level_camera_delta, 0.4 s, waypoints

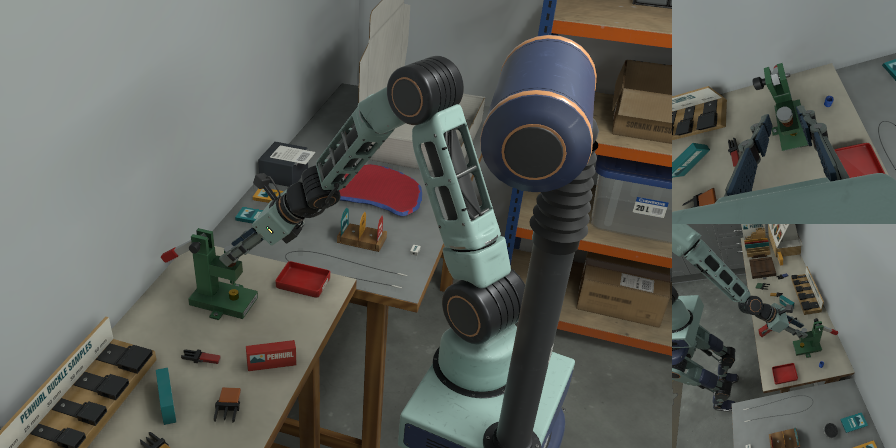R -208 961 1292, -66 71 24, 34 0 94, 46. Base. Camera 1121, 0 57 82, 100 -1 0

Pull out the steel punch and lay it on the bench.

R501501502500500500461 B500500500
